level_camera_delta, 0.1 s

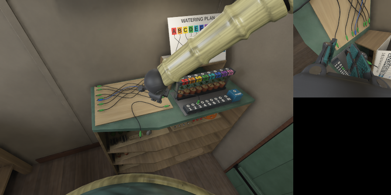R 63 469 497, 13 82 56, 36 -56 74, 41. Base. Camera 1520, 0 70 72, 100 0 0

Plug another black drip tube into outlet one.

R490527506486488495504 B500500500
